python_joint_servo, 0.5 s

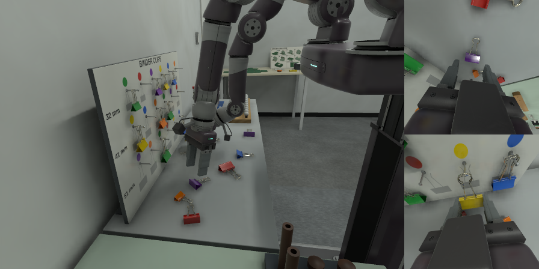R joints -6 60 68 49 6 -55 0, 539 -156 61, 84 1 -54, 1 -100 0, 50. L joints -19 55 40 72 -57 13 -61, 457 96 65, 16 14 -98, -70 71 -1, 57. Torso joints 833. Base. Camera 310 678 425, 19 -90 -39, -98 -19 -5
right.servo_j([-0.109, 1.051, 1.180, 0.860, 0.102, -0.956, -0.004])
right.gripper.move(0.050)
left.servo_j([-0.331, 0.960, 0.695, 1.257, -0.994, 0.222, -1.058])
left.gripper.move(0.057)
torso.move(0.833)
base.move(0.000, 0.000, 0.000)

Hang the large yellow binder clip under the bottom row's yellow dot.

right.servo_j([-0.100, 1.093, 1.123, 0.817, 0.097, -0.898, -0.010])
right.gripper.move(0.040)
left.servo_j([-0.316, 1.115, 0.678, 1.127, -1.009, 0.219, -1.048])
